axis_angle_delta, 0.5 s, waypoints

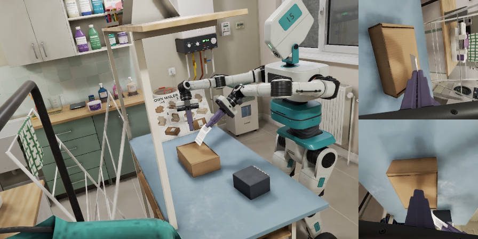R 652 -122 158, 15 55 -82, -96 27 0, 0. L 588 -19 192, 82 -1 -57, 57 0 82, 0. Base. Camera 1113 1246 773, -26 -90 -36, -93 33 -15

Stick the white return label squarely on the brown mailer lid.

right position: 0.0 0.0 0.0; rotation: 0.27 0.70 0.66 0.1; gripper: 0.0
left position: 0.0 0.0 0.0; rotation: -0.14 0.48 0.86 0.8
base: 6.9 0.0 0.0
